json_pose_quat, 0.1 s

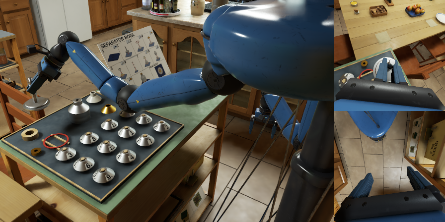R 361 -301 759, -2 1 -100, 75 66 -1, 94. L 621 660 1093, 4 70 -71, 100 -6 0, 16. Base. Camera -429 647 1579, 75 -40 -53, -45 -89 2
{"right": {"position": [0.361, -0.301, 0.759], "rotation": [0.011, -0.411, -0.912, 0.001], "gripper": 0.094}, "left": {"position": [0.621, 0.660, 1.093], "rotation": [0.260, -0.674, -0.634, -0.275], "gripper": 0.016}, "base": [0.000, 0.000, 0.000]}

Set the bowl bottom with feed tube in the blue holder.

{"right": {"position": [0.361, -0.302, 0.759]}, "left": {"position": [0.624, 0.615, 1.112], "rotation": [0.256, -0.686, -0.619, -0.284], "gripper": 0.000}}
